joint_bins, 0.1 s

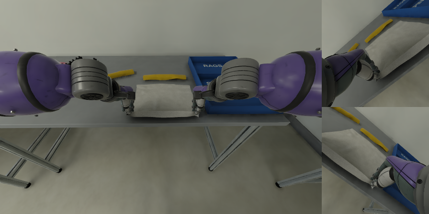R joints 126 54 -100 127 55 -72 74, 496 -140 907, -2 0 -100, 99 10 -2, 0, tips 15 38 126, 22 51 126, 4 49 126, -12 47 122. L joints 124 51 -98 127 54 -74 76, 495 122 906, -2 0 -100, -99 10 2, 0, tips 15 -39 125, 22 -52 126, 4 -50 126, -12 -47 122. Torso joints 360. Base. Head 0 46. Camera 187 0 1240, 70 0 -72, 0 -100 0

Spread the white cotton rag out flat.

128 129 128 132 127 126 130 0 128 128 128 128 128 128 128 128 128 128 128 128 127 129 128 132 127 126 130 0 128 128 128 128 128 128 128 128 128 128 128 128 128 128 128 128 128 128
